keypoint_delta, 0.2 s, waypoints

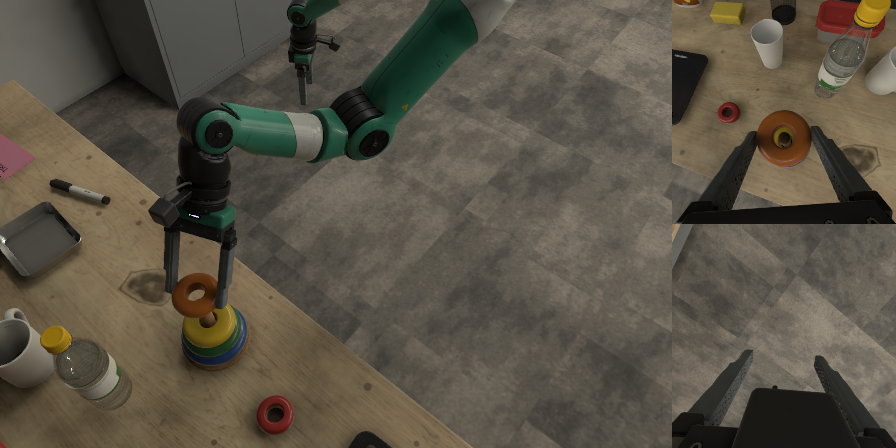R -83 950 1150, 0 100 0, 15 0 99, 80. L -201 656 353, -17 85 -50, -95 0 32, 69. Base. Camera 1719, 0 81 58, 100 0 0

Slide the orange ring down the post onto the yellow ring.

R500500500 L501508500509500496490500502 B500500500
